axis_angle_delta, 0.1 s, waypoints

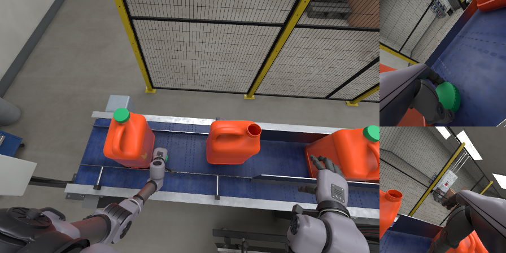R 460 -302 922, 43 0 -90, 90 0 43, 96, tips 15 -12 123, 26 105 124, 5 106 125, -16 106 122, -40 102 103. L 359 288 471, -7 20 -98, -96 -30 1, 64, tips 14 -9 125, 24 -89 129, 5 -86 125, -12 -41 57, -27 -39 53. Base. Head 26 66. Camera 214 26 1497, 37 18 -91, 43 -90 0

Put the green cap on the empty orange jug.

right position: 0.0 0.0 -0.1; rotation: -0.31 -0.80 0.51 0.6; thumb: 0.0 0.0 0.0; index: 0.0 0.0 0.0; middle: 0.0 0.0 0.0; ring: 0.0 0.0 0.0; little: 0.0 0.0 0.0
left position: 0.3 -0.5 3.3; rotation: -0.33 -0.31 -0.89 0.9; gripper: 4.9; thumb: 0.3 -4.1 -0.9; index: -0.1 1.0 0.1; middle: 0.0 2.5 -0.6; ring: 0.0 0.0 0.0; little: 0.0 -0.1 -0.1
base: 0.0 0.0 0.0
head: 0.7 -0.2
